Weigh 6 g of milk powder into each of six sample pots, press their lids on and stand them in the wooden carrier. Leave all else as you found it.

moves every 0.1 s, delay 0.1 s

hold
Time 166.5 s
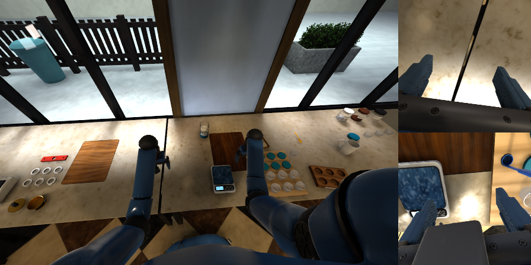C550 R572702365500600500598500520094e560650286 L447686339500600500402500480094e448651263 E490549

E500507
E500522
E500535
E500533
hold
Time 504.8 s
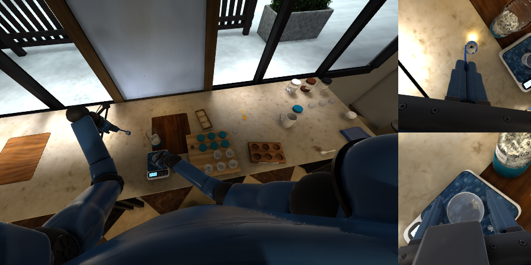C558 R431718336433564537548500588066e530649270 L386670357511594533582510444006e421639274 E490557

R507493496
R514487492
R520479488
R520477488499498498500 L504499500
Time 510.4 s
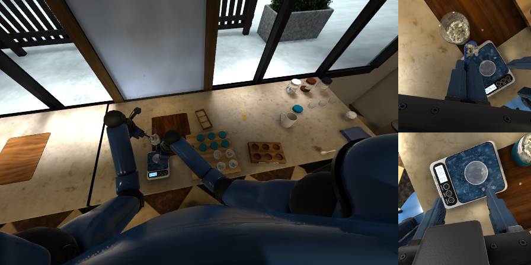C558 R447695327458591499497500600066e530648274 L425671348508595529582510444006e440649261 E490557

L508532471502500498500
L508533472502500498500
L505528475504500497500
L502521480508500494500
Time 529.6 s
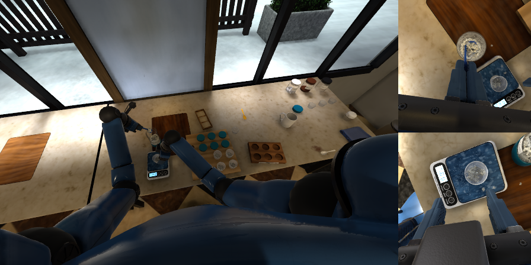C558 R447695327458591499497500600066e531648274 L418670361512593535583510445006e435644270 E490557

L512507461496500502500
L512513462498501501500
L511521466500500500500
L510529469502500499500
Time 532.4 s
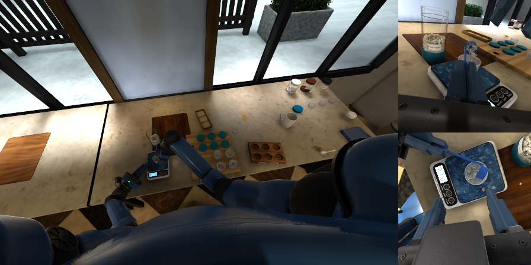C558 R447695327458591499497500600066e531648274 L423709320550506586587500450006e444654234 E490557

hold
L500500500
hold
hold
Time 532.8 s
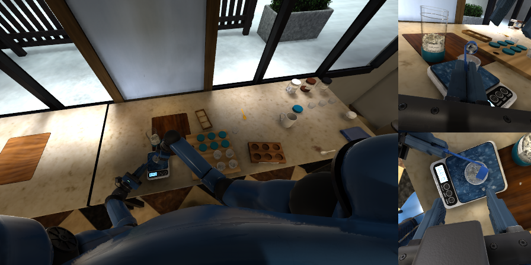C558 R447695327458591499497500600066e530648274 L423709320550506586586500450006e443654234 E490557

L501496500496500503500
L501492501492500507500
L502489501489500509500
L502487502487500510500
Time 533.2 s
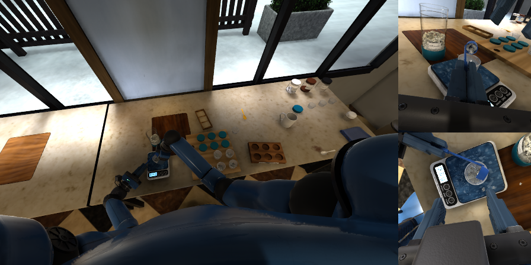C558 R447695327458591499497500600066e531648274 L423708320550514586586501450006e448654231 E490557

L502486503486500511500
L502486504486500511500
L503486504486500511500
L503485506486500511500
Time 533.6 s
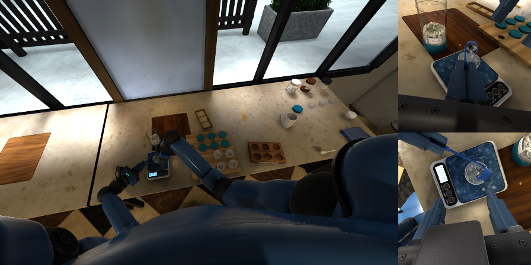C558 R447695327458591499497500600066e530648274 L424702322546540580586504449006e455654225 E490557

L500478512488500509500
L498470519489500508500
L496463524488500509500
L495460527488500509500
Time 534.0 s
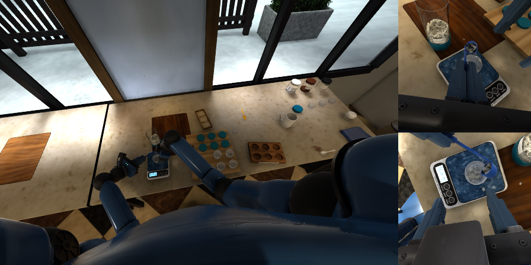C558 R447695328458591499497500600066e530648274 L424692327538561570585506448006e453654225 E490557

L494460530488500509500
L495463532487500510500
L495472537486500510500
L495481543486500510500
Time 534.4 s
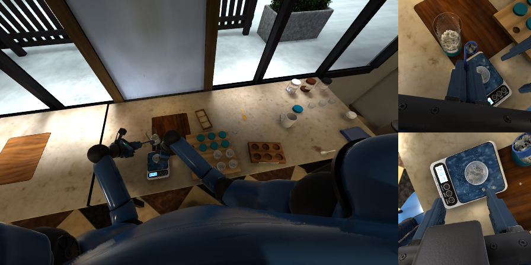C558 R447695327458591499497500600066e531648274 L421675340528578556584508447006e443654241 E490557

L495489546486500511500
L496495545487500511500
L499503535487500510500
L502511522487500510500
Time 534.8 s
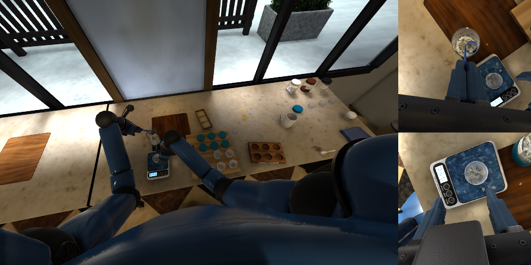C558 R447695327458591499497500600066e531648274 L419670359514592538583510445006e436646267 E490557

L505517513487500511500
L507520510486500511500
L508522509486500511500
L507524509487500511500
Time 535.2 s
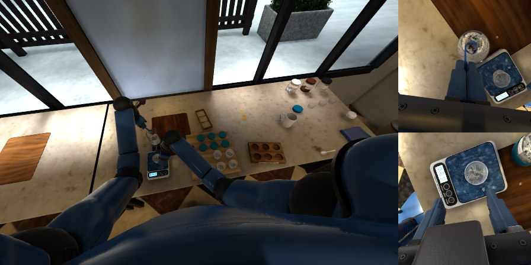C558 R447695328458591499497500600066e531648274 L420677367499599517581510443006e438638282 E490557

L507531507492500510500
L506536505498500508500
L504533502501500505500
L501525500
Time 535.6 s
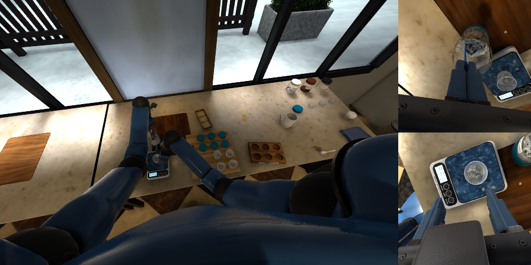C558 R447695327458591499497500600066e530648274 L423690370485599503580514441006e442633289 E490557

L499520499500500499500
L498516498499500498500
L500507497495500499500
L501496495492500500500
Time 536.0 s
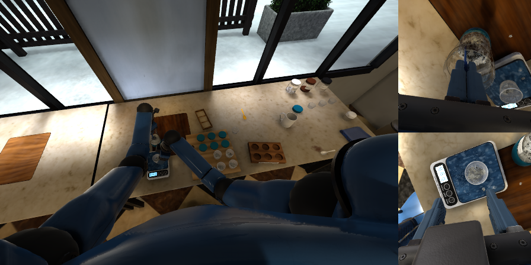C558 R447695328458591499497500600066e530648274 L423700371484599503580515441006e442632290 E490557

L501486495492500500500
L500481495494500499500
L498477498499500497500
L496477500504500496500
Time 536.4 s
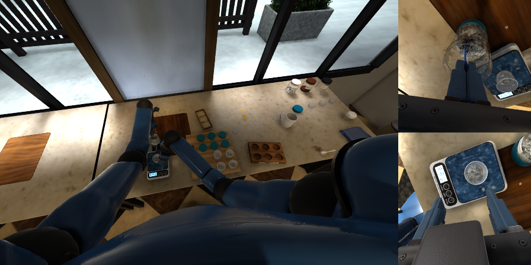C558 R447695327458591499497500600066e530648274 L423696369485599494580509440006e441629293 E490557

L495480499510500495500
L495484498514500493500
L494489495515500491500
L493492492515500490500
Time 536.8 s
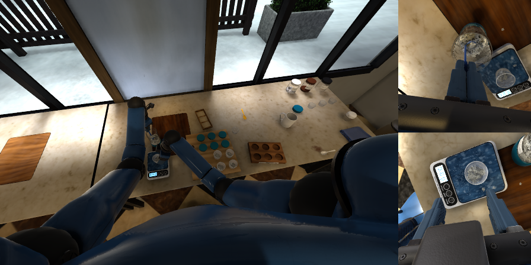C558 R447695327458591499497500600066e531648274 L422687368493600507580510441006e439635286 E490557

L493494491515499489500
L493495491515500489500
L493496491514500489500
L493495491513500490500
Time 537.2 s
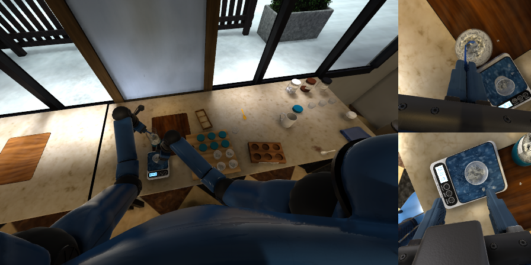C558 R447695327458591499497500600066e531648274 L419684365508595530582510444006e436643272 E490557

L496490494509500493500
L499483498
L502473502497500502500
L505468502492500506500
